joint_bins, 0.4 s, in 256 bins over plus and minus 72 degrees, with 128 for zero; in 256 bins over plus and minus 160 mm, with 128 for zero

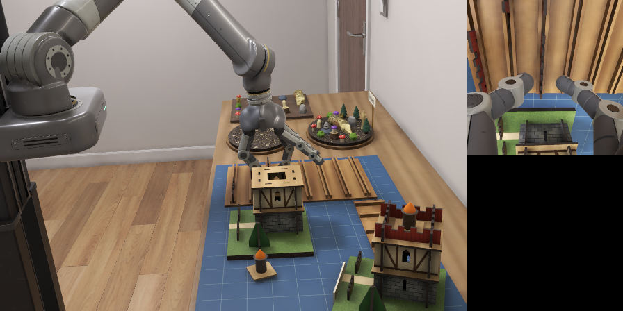R joints -53 59 -57 116 59 54 -54, 556 59 85, 8 -1 -100, 99 -14 8, 27, tips 0 -27 176, 30 122 160, 0 24 178, -30 125 157. Torso joints 857. Base. Camera 357 -1173 624, 8 92 -37, 99 -12 -8

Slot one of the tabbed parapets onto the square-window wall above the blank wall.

129 130 130 127 131 126 127 46 128 128 128 128 128 128 128 128 128 128 128 128 128 128 128 128
